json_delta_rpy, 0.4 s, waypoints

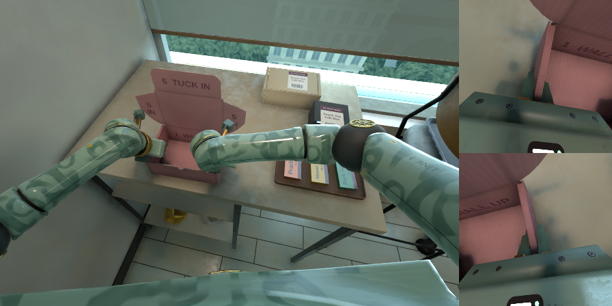R 472 -5 32, 46 -11 -88, -26 -97 -1, 10. L 522 199 28, 45 -11 -89, -25 -97 -1, 9. Base. Camera 112 -5 583, 57 -4 -82, -7 -100 0

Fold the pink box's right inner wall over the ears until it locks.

{"right": {"position": {"x": 2.2, "y": -2.6, "z": -15.4}, "rotation": {"roll": -0.5, "pitch": 0.5, "yaw": -0.9}, "grip": 0.07}, "left": {"position": {"x": -0.9, "y": -1.4, "z": 1.3}, "rotation": {"roll": -1.2, "pitch": -0.2, "yaw": -0.9}, "grip": 0.05}}
